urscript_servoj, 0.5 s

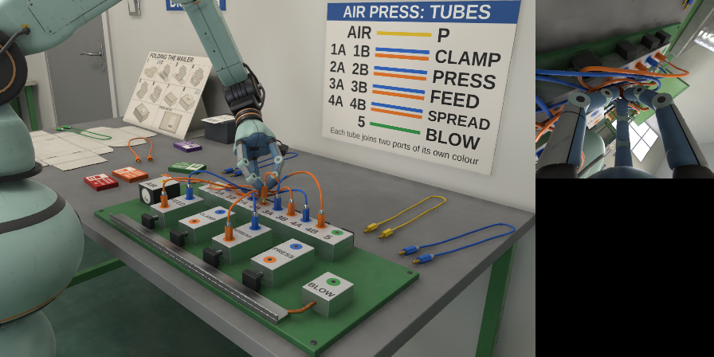R joints 15 47 99 -49 67 151, 345 -285 78, -53 -59 -60, -39 -46 80, 9, tips 0 -17 147, 10 1 145, -10 1 145. Torso joints 292. Base. Camera -382 -778 406, 78 52 -34, 55 -83 0
servoj([0.2627, 0.8224, 1.7249, -0.8467, 1.1745, 2.6387])
rq_move(239)
set_thumb([0.000, -0.017, 0.147])
set_index([0.010, 0.001, 0.145])
set_middle([-0.010, 0.001, 0.145])
set_torso([0.292])
set_base([0.000, 0.000, 0.0000])

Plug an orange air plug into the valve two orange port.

servoj([0.2515, 0.8362, 1.7009, -0.8358, 1.1853, 2.6347])
rq_move(255)
set_thumb([0.000, -0.018, 0.147])
set_index([-0.004, -0.001, 0.137])
set_middle([0.004, 0.000, 0.138])
set_base([0.000, 0.000, -0.0003])
